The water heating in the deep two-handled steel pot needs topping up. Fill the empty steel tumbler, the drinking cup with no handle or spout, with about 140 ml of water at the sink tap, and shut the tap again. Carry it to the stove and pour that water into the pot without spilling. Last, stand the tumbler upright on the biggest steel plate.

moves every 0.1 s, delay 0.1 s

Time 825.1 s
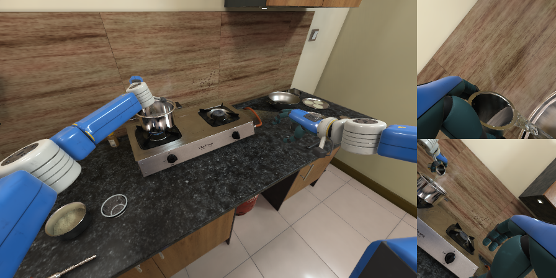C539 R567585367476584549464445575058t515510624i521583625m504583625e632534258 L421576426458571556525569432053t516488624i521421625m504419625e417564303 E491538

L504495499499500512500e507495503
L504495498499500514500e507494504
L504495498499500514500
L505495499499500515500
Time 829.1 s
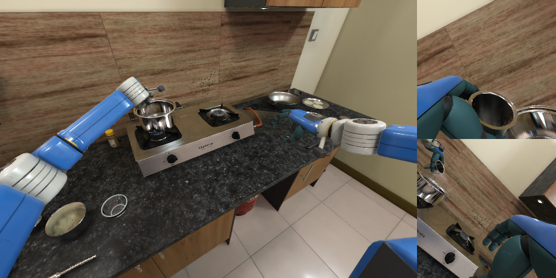C539 R567586367476584549464445575058t515510624i521583625m504583625e632534259 L432575417500580560558549435053t516488624i521421625m504419625e410570299 E491538

L526497473502500480500e492513492
L530498470501501480500
L536500466501501481500
L540503464501500483500
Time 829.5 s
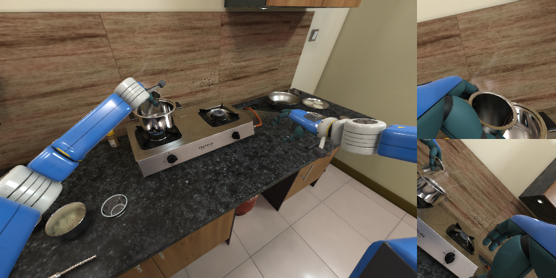C539 R567586367476584549464445575058t515510624i521583625m504583625e632534259 L444575406522576562569532436053t516488624i521421625m504419625e406575295 E491538

L542504462501500486500
L542505462501500489500e507519496
L542506462501501490500e509518497
L542506462501501490500e512519497
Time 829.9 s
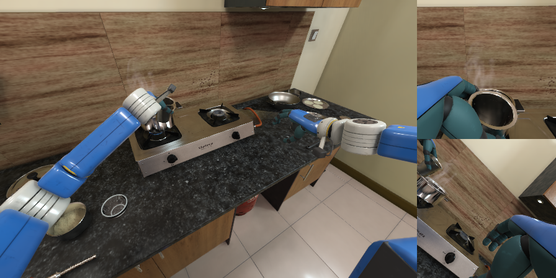C539 R567586367476584549464445575058t515510624i521583625m504583625e632534259 L461577392535569563574520436053t516488624i521421625m504419625e408584293 E491538

L542506461500501489500e516521498
L542506462500500489500e518520499
L542506462500500490500e520520499
L542506463501500490500e522519498
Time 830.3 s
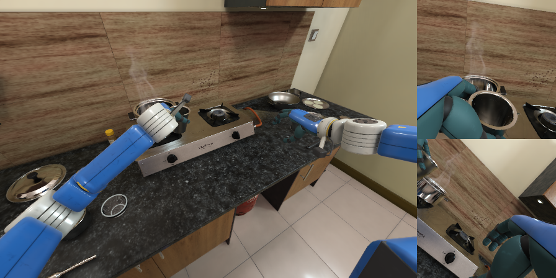C539 R567585367476584549464445575058t515510624i521583625m504583625e632534259 L478579377545563563576509436053t516488624i521421625m504419625e413592292 E491538

L538505466501501491500e521517498
L531505471501501492500e519514498
L522503478500500494500e515510499
L514501486500500496500
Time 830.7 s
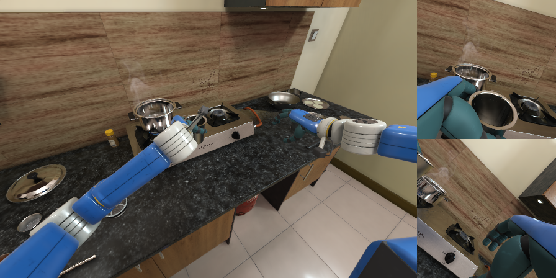C539 R567585367476584549464445575058t515510624i521583625m504583625e631534259 L493581365553556564577502436053t516488624i521421625m504419625e421599291 E491538

L507500493
hold
hold
hold
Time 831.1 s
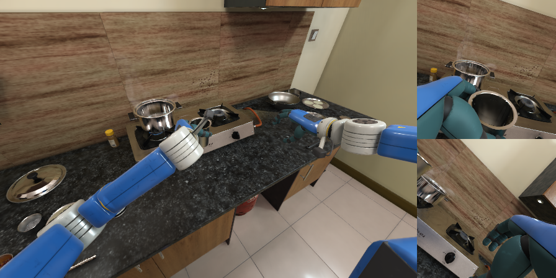C539 R567586367476584549464445575058t515510624i521583625m504583625e631534259 L496582363554555564577500436053t516488624i521421625m504419625e423601291 E491538

hold
hold
R500498498
L499498499
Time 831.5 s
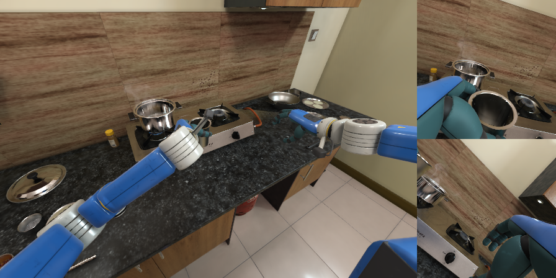C539 R567585367476584549464445575058t515510624i521583625m504583625e631534259 L496582363554555564576500436053t516488624i521421625m504419625e423601291 E491538

hold
hold
B499502500
B497507501
